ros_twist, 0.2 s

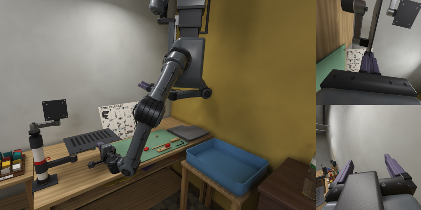R 376 -237 1212, 92 8 39, 6 -100 6, 94. L 437 336 940, 76 -65 0, 0 0 100, 3. Base. Camera -27 1059 1394, 19 -95 -26, -98 -20 2

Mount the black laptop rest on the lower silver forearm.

right_twist: {linear: {x: 0.000, y: 0.000, z: 0.000}, angular: {x: 0.00, y: 0.00, z: 0.00}}
right_gripper: {position: 0.094}
left_twist: {linear: {x: 0.000, y: 0.000, z: 0.000}, angular: {x: 0.00, y: 0.00, z: 0.00}}
left_gripper: {position: 0.022}
cmd_vel: {linear: {x: 0.000, y: 0.000}, angular: {z: 0.00}}
